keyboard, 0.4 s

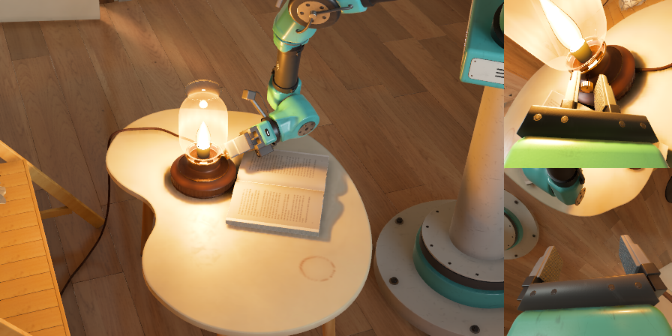R 150 960 1836, -31 93 -21, -94 -26 22, 94. L -9 1197 1578, -86 20 -46, -23 66 72, 26. Camera 1265, 2 62 78, 100 -4 0

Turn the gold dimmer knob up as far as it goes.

L> d2 r2 s5 i30 j9
